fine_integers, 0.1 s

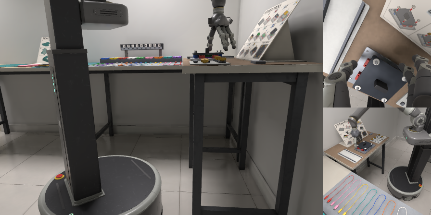R 701 -79 922, 1 -1 -100, -13 -99 0, 119, tips 0 -69 180, 30 101 173, 0 73 181, -30 100 173. Base. Camera -254 -997 909, 51 82 -26, 85 -53 -2
70093,-7902,92237,31292,-2117,194,11880,0,-6876,17964,3034,10122,17304,0,7334,18113,-3034,10043,17345,0,0,0

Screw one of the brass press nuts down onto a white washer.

70060,-7921,92233,31291,-2117,193,15230,0,-8876,17764,3034,9035,17850,0,8991,17876,-3034,9017,17819,15,0,1
